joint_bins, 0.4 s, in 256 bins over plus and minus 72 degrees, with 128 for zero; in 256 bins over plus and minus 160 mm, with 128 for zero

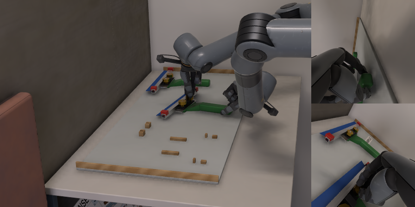R joints 66 43 -74 77 49 -104 131, 658 -265 52, 2 -5 -100, 10 -99 5, 2, tips 10 35 123, 24 52 123, 6 55 123, -13 42 57. L joints 93 17 -120 90 -16 -34 85, 521 -210 25, 69 -12 -71, -2 98 -18, 10, tips 14 -28 123, 25 -64 125, 6 -45 63, -14 -43 56. Torso joints 625. Camera 238 1329 650, 30 -88 -36, -95 -30 -5

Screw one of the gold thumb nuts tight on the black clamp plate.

128 137 129 142 125 130 120 14 128 120 130 128 133 129 128 133 130 128 128 132 128 128 128 129 128 127 128 0 128 128 128 128 128 128 128 128 128 128 128 128 128
